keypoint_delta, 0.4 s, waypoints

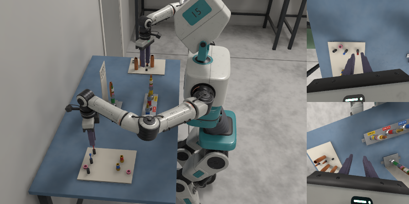R -38 978 1610, 0 100 -1, -52 -1 -86, 41. L -277 1070 1050, 0 100 0, -8 0 100, 24. Base. Camera 2008, 1 62 78, 100 -1 0

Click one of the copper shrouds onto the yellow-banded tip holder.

R471525594474500511526502494 L500500500 B500500500
